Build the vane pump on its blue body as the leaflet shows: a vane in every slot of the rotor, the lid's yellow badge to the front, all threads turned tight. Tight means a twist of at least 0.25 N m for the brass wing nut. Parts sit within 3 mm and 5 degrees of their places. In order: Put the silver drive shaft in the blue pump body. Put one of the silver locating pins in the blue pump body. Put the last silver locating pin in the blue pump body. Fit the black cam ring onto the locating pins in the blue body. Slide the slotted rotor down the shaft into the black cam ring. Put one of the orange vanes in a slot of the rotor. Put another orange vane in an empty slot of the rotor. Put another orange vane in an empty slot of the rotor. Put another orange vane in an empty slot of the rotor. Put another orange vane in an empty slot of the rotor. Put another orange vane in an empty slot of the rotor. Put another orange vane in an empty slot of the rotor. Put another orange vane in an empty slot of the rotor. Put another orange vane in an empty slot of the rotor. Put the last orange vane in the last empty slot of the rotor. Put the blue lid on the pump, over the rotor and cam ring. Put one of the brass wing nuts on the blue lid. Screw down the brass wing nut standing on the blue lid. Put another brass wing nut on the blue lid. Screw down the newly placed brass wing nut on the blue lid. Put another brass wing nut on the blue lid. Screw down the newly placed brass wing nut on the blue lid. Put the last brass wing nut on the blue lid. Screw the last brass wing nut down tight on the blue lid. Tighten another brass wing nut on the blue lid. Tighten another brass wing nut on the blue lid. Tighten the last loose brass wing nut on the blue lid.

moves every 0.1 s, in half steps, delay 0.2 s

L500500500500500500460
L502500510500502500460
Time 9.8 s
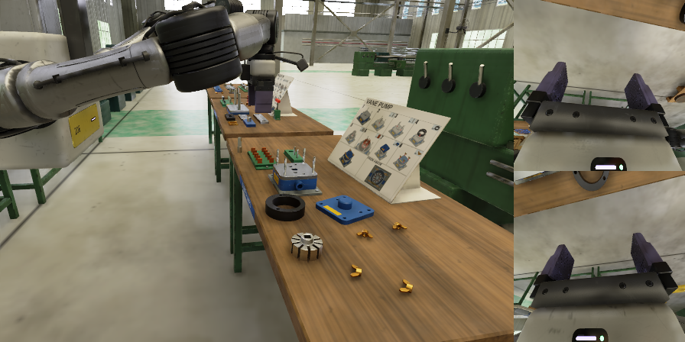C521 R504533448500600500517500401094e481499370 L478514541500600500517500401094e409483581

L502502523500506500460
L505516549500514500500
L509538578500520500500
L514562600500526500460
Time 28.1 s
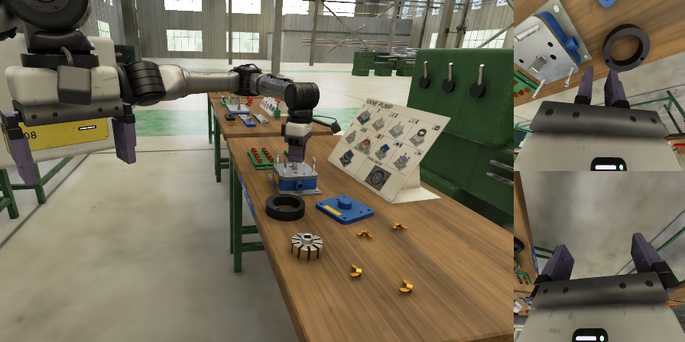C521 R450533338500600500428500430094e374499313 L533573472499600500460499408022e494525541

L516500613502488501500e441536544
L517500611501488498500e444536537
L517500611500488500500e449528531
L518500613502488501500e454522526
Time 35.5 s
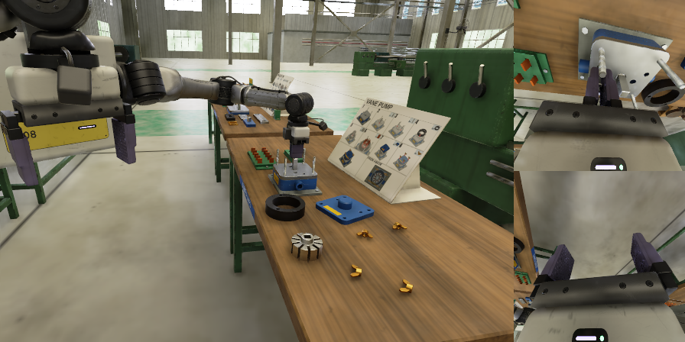C521 R450533338500600500428500430094e374499313 L538586513500600500519500402007e470537559

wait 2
L500502500500500500510
L500502500500500500509
hold
L500502500
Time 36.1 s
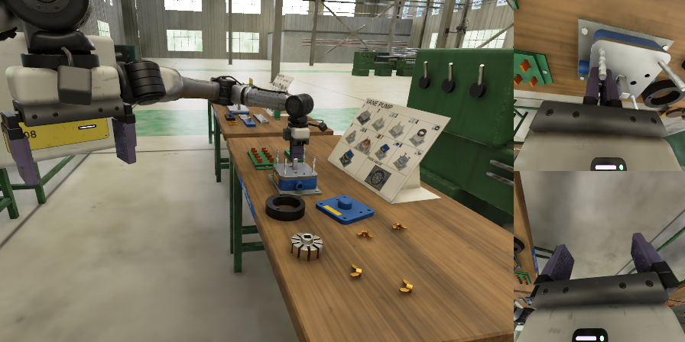C521 R450533338500600500428500430094e374499313 L538587513500600500519500402007e470537559

hold
hold
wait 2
L500484500
L500468500500500500506
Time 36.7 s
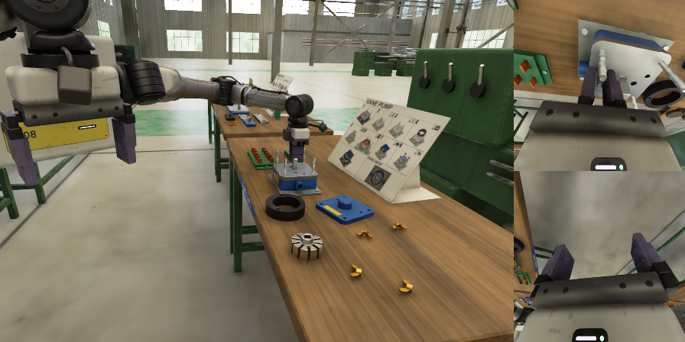C521 R450533338500600500428500430094e374499313 L538587513500600500519500402016e470537559

L501450507e497502501
L502442519e495506502
L506458547
L509480573
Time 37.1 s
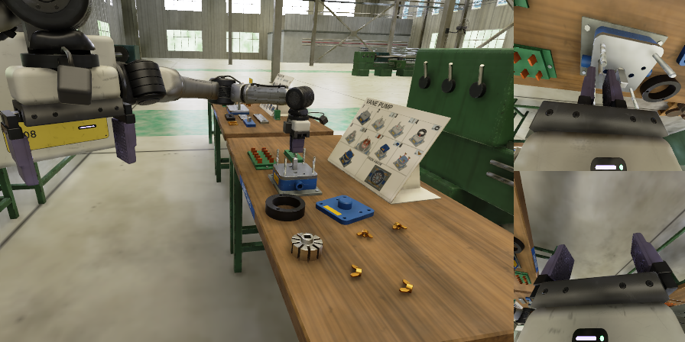C521 R450533338500600500428500430094e374499313 L538579514500600500519500402016e470536559

L511494596
L513500611e474508512
L514500618e478508509
L514502618e486502506
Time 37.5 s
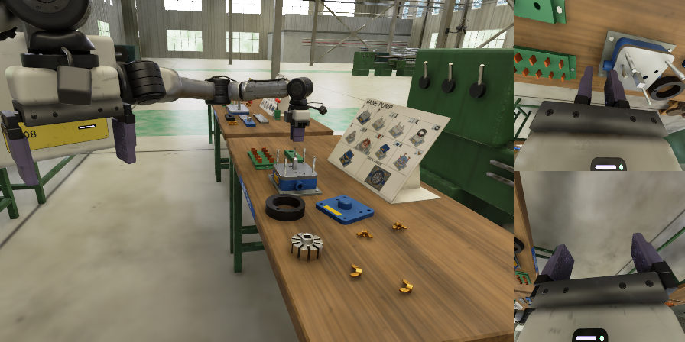C521 R450533338500600500428500430094e374499313 L540574532500600500519500402022e465537561

L513514615e491498505
L512532613e499498502
L511552596e505502498
L510566571e507508495
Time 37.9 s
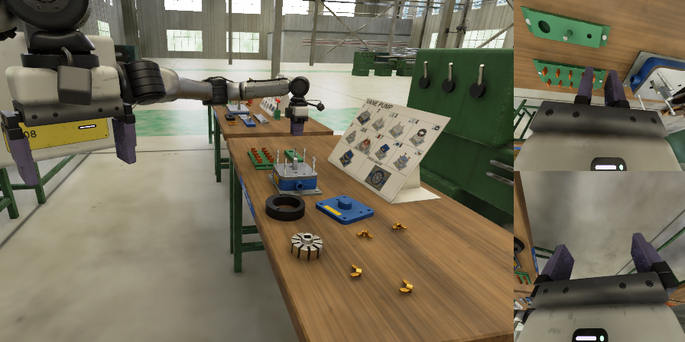C521 R450533338500600500428500430094e374499313 L543578560500600499519499402022e462538563

L505574540503502499500e507514495
L502572519
L502554505
L502532501
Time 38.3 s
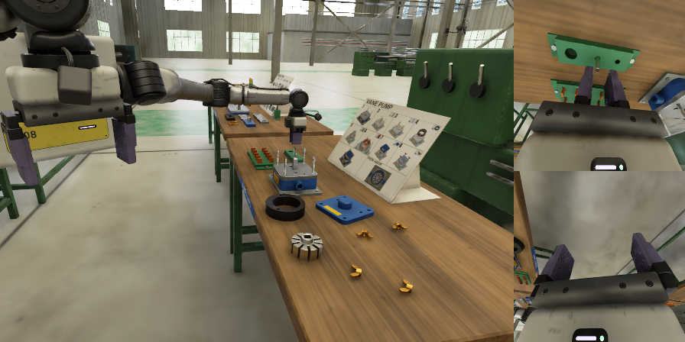C521 R450533338500600500428500430094e374499313 L544591570499600500518500402022e463540562

L501516498
hold
L500500500
hold
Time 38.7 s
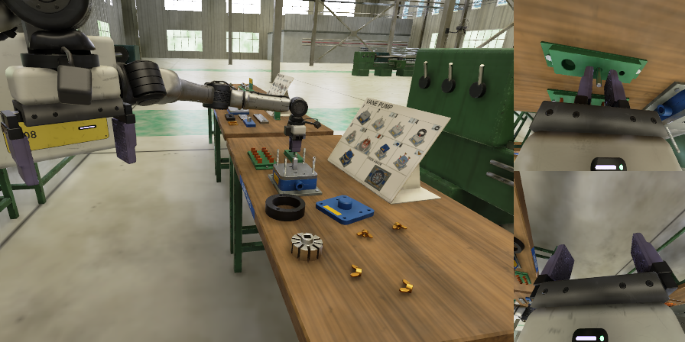C521 R450533338500600500428500430094e374499313 L544597570500600500518500402022e464541561

L500500500500500500478
hold
hold
hold
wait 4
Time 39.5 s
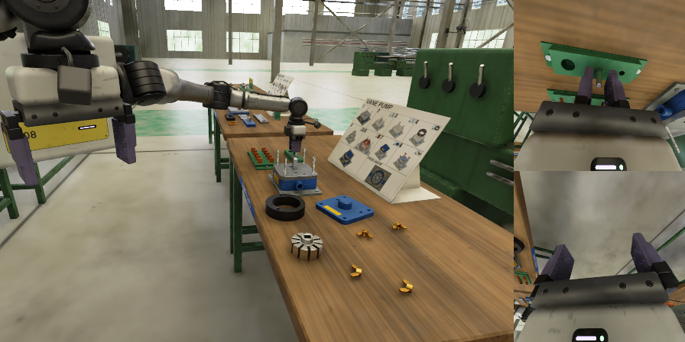C521 R450533338500600500428500430094e374499313 L544597570500600500518500402022e464541561

hold
hold
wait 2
L500488500
L500474500
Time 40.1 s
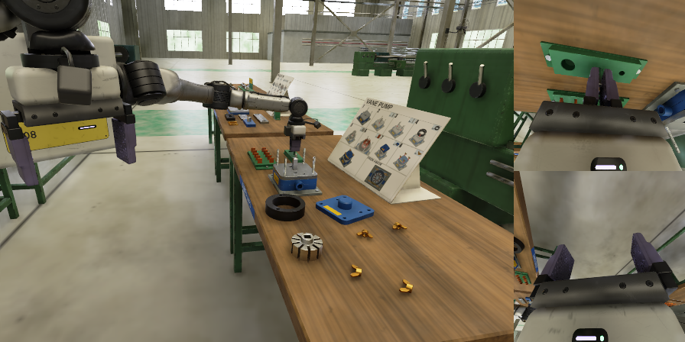C521 R450533338500600500428500430094e374499313 L544597570500600500518500402007e464541561

L501452494
L501434485
L501422462e498488504
L499418437e499490502
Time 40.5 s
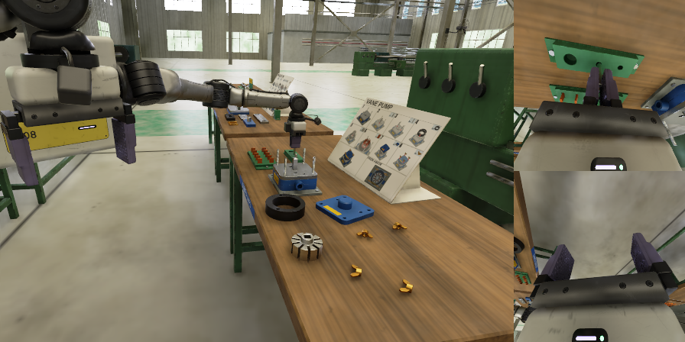C521 R450533338500600500428500430094e374499313 L544592570500600500518500402007e463540562

L498422412e503492499
L497432396
L496452389
L497472387
